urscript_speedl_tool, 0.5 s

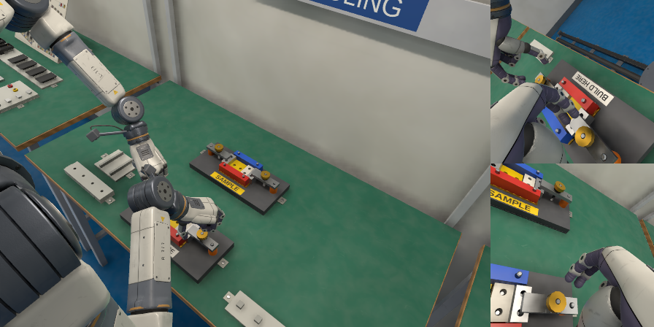R -84 725 496, 0 100 0, 88 0 47, 62, tips 10 1 123, 24 77 125, 6 78 125, -10 41 64, -22 39 57. L -242 726 625, 0 100 0, -55 0 83, 62, tips 16 -1 123, 24 -79 125, 7 -78 125, -10 -41 64, -21 -39 59. Base. Camera 832, 3 70 71, 100 -4 0

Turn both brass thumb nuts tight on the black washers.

speedl(in_tool([-0.175, 0.062, -0.106, 0.00, 0.00, -0.50]), a=5) # right
rq_move(129) # right
set_thumb([0.010, 0.029, 0.004]) # right
set_index([0.000, 0.000, 0.000]) # right
set_middle([0.000, 0.000, 0.000]) # right
set_ring([0.000, -0.002, 0.004]) # right
set_little([0.000, -0.001, 0.004]) # right
speedl(in_tool([0.040, 0.107, -0.082, 0.00, 0.01, -0.62]), a=5) # left
rq_move(128) # left
set_thumb([-0.007, -0.032, 0.002]) # left
set_index([0.000, 0.000, 0.000]) # left
set_middle([0.000, 0.000, 0.000]) # left
set_ring([0.000, 0.000, 0.002]) # left
set_little([0.000, 0.000, 0.000]) # left
set_base([0.000, 0.000, 0.000])
